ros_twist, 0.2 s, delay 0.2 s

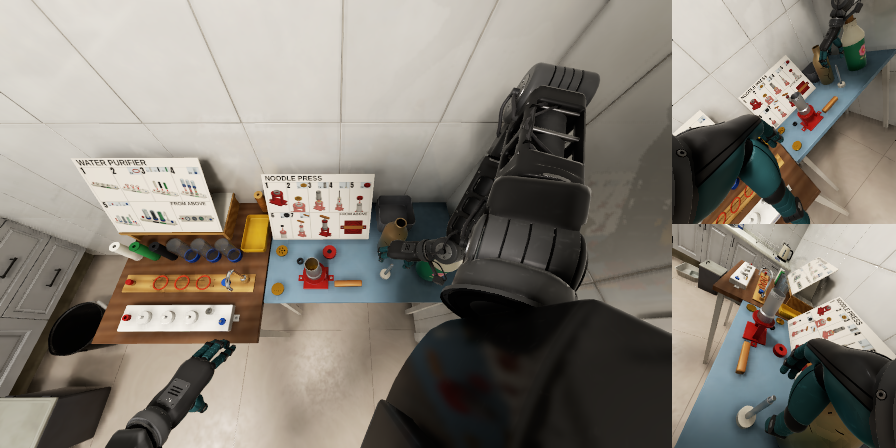R 136 -357 167, 0 0 -100, 99 14 0, 66, tips 15 7 124, 24 87 125, 6 87 125, -10 40 66. L 386 147 312, 1 0 -100, -24 97 0, 96, tips 15 12 123, 21 -106 124, 4 -106 125, -13 -107 122. Base. Head -60 63. Camera 192 -55 918, 23 -39 -89, -87 -50 0

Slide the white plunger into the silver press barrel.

right_twist: {linear: {x: -0.002, y: 0.005, z: -0.114}, angular: {x: 0.00, y: 0.00, z: 0.00}}
right_gripper: {position: 0.034}
right_thumb: {thumb_x: 0.000, thumb_y: 0.021, thumb_z: 0.000}
right_index: {index_x: 0.000, index_y: -0.033, index_z: 0.001}
right_middle: {middle_x: 0.000, middle_y: -0.033, middle_z: 0.001}
right_ring: {ring_x: 0.000, ring_y: 0.000, ring_z: 0.000}
left_twist: {linear: {x: 0.000, y: 0.000, z: 0.000}, angular: {x: 0.00, y: 0.00, z: 0.00}}
left_gripper: {position: 0.096}
left_thumb: {thumb_x: 0.000, thumb_y: 0.000, thumb_z: 0.000}
left_index: {index_x: 0.000, index_y: 0.000, index_z: 0.000}
left_middle: {middle_x: 0.000, middle_y: 0.000, middle_z: 0.000}
left_ring: {ring_x: 0.000, ring_y: 0.000, ring_z: 0.000}
cmd_vel: {linear: {x: 0.000, y: 0.000}, angular: {z: 0.00}}
head: {pan: 0.00, tilt: 0.00}
